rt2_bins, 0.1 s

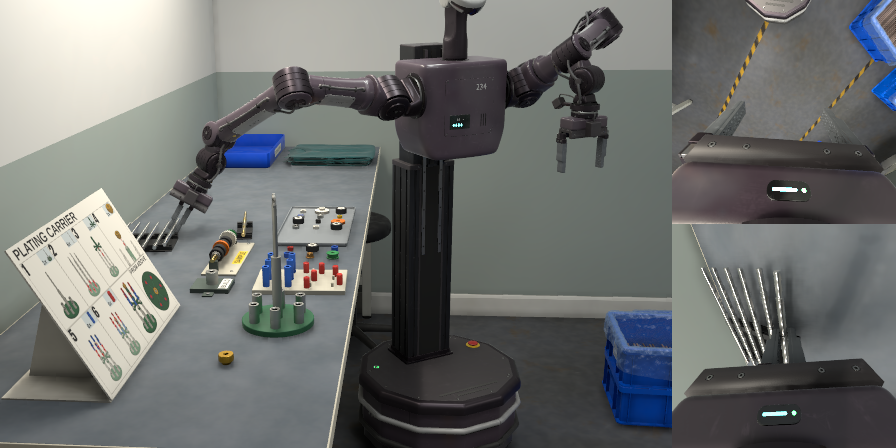R -114 -800 31, -1 -55 -84, 34 78 -52, 10. L 506 76 231, 0 0 -100, 0 100 0, 110. Base. Camera 2021 -1296 659, -87 40 -28, 42 91 -1

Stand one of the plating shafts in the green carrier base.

0 134 130 139 128 132 132 254 128 128 128 128 128 128 0 128 128 128
